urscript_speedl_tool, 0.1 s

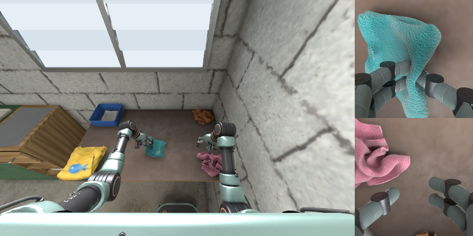R 161 663 327, -21 97 14, -91 -24 32, 36, tips 0 -27 145, 12 26 147, -12 26 146. L -203 776 392, 36 93 -1, -93 36 5, 3, tips 0 9 143, 12 -11 145, -12 -11 145. Base. Head 0 50. Camera 826, 0 77 64, 100 0 0

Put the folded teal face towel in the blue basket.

speedl(in_tool([0.000, 0.000, 0.000, 0.00, 0.00, 0.00]), a=5) # right
rq_move(183) # right
set_thumb([0.000, 0.000, 0.000]) # right
set_index([0.000, 0.000, 0.000]) # right
set_middle([0.000, 0.000, 0.000]) # right
speedl(in_tool([-0.039, -0.049, -0.099, -0.16, -0.03, 0.02]), a=5) # left
rq_move(255) # left
set_thumb([0.000, 0.000, 0.000]) # left
set_index([0.000, 0.000, 0.000]) # left
set_middle([0.000, 0.000, 0.000]) # left
set_base([0.000, 0.000, 0.00])
set_head([0.00, 0.00])
